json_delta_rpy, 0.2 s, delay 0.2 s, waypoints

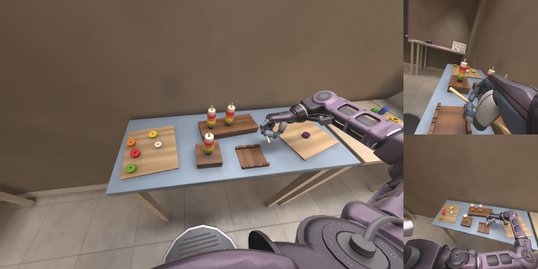R 389 -313 969, -28 46 -84, 51 82 27, 0, tips 15 32 90, 16 45 92, 5 38 52, -9 35 47, -18 35 43. Base. Camera 126 -19 1352, 64 -13 -76, -20 -98 0

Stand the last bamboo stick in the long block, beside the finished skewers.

{"arm": {"position": {"x": 26.2, "y": 0.2, "z": 13.4}, "rotation": {"roll": 10.4, "pitch": 10.6, "yaw": -8.8}, "thumb": {"thumb_x": 0.6, "thumb_y": 4.4, "thumb_z": -2.1}, "index": {"index_x": 1.2, "index_y": -4.4, "index_z": -2.3}, "middle": {"middle_x": 0.0, "middle_y": -0.5, "middle_z": 0.7}, "ring": {"ring_x": -0.2, "ring_y": 0.2, "ring_z": -0.1}, "little": {"little_x": 0.6, "little_y": -0.9, "little_z": 0.7}}, "base": {"forward": 0.1, "left": 0.2, "turn_left": 0.0}}
